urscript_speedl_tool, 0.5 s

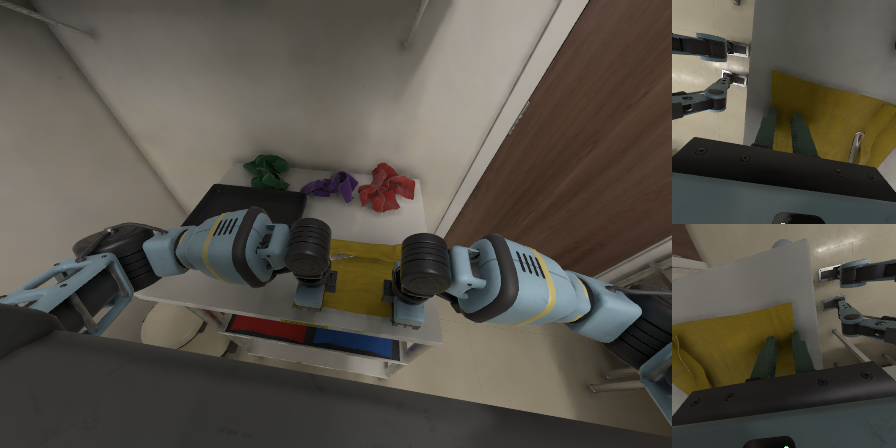R 133 504 174, 0 100 0, -16 0 -99, 21. L -43 504 205, 0 100 0, 15 0 99, 21. Base. Head 8 50. Camera 517, 0 76 65, 100 0 0

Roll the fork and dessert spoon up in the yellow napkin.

speedl(in_tool([0.001, -0.004, 0.000, 0.00, 0.00, 0.00]), a=5) # right
rq_move(232) # right
speedl(in_tool([-0.001, 0.004, 0.000, 0.00, -0.01, 0.00]), a=5) # left
rq_move(232) # left
set_base([0.000, 0.000, 0.000])
set_head([0.00, 0.00])
